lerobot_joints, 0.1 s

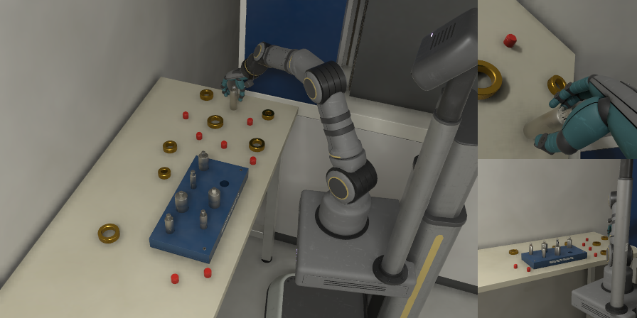R joints 41 25 -16 91 38 37 -51, 415 -389 54, 0 0 -100, 88 -47 0, 38, tips 12 14 105, 20 64 105, 5 64 105. Torso joints 415. Base. Camera 254 1010 1118, 7 -72 -69, -99 -12 2
{"j1.pos": 41.4, "j2.pos": 24.8, "j3.pos": -15.8, "j4.pos": 90.7, "j5.pos": 38.3, "j6.pos": 36.8, "j7.pos": -51.4, "grip.pos": 47, "thumb_x.pos": 12.4, "thumb_y.pos": 14.0, "thumb_z.pos": 104.8, "index_x.pos": 20.5, "index_y.pos": 64.3, "index_z.pos": 105.4, "middle_x.pos": 5.2, "middle_y.pos": 64.2, "middle_z.pos": 105.4, "t1.pos": 415.2, "forward.pos": 0.0, "left.pos": 0.0, "turn_left.pos": 0.0}

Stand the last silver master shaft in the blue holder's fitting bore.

{"j1.pos": 41.3, "j2.pos": 24.7, "j3.pos": -15.8, "j4.pos": 90.8, "j5.pos": 38.2, "j6.pos": 36.6, "j7.pos": -51.5, "grip.pos": 45, "thumb_x.pos": 12.4, "thumb_y.pos": 16.0, "thumb_z.pos": 104.8, "index_x.pos": 20.5, "index_y.pos": 62.7, "index_z.pos": 105.4, "middle_x.pos": 5.2, "middle_y.pos": 62.7, "middle_z.pos": 105.4, "t1.pos": 415.2, "forward.pos": 0.0, "left.pos": 0.0, "turn_left.pos": 0.0}
